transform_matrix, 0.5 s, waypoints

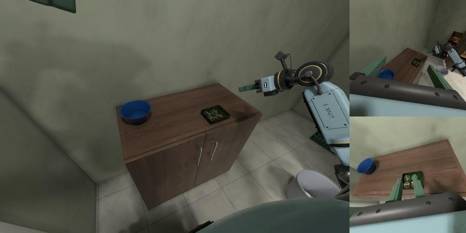R 434 -507 1017, 79 21 -58, 17 -98 -12, 27. L 406 35 1306, 48 -82 -31, -88 -46 -14, 110. Camera 98 -33 1296, 69 -30 -66, -40 -92 0
right matrix: 0.593 0.169 0.787 0.434 0.004 -0.978 0.207 -0.507 0.805 -0.119 -0.581 1.017; gripper: 0.027
left matrix: 0.029 -0.879 0.477 0.406 -0.339 -0.457 -0.822 0.035 0.940 -0.138 -0.311 1.306; gripper: 0.110

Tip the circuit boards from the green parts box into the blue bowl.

right matrix: 0.885 0.007 0.465 0.497 0.008 -1.000 0.000 -0.538 0.465 0.003 -0.885 0.871
left matrix: 0.029 -0.879 0.476 0.407 -0.339 -0.457 -0.823 0.035 0.941 -0.138 -0.311 1.306
